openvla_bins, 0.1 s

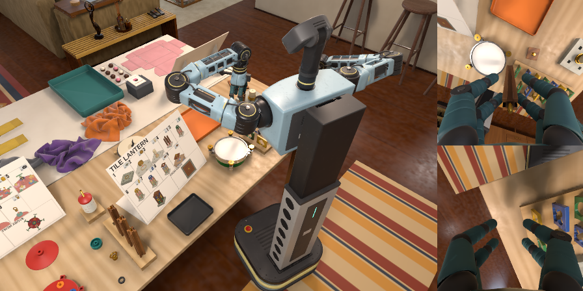R 508 -257 1688, 1 68 73, -87 36 -33, 40, tips 19 -28 131, 19 28 131, -19 28 131, -19 -28 131. L 89 -223 1400, 1 69 72, 32 -68 65, 36, tips 19 26 131, 19 -26 131, -19 -16 130, -19 15 130. Base. Camera 1157, -1 -69 -72

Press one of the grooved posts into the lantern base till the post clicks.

128 128 128 128 128 128 92 128 128 128 128 128 128 128 128 128 128 128 128 128 128 128 128 128 128 82 128 128 128 128 128 128 128 128 128 128 128 128 133 115 116
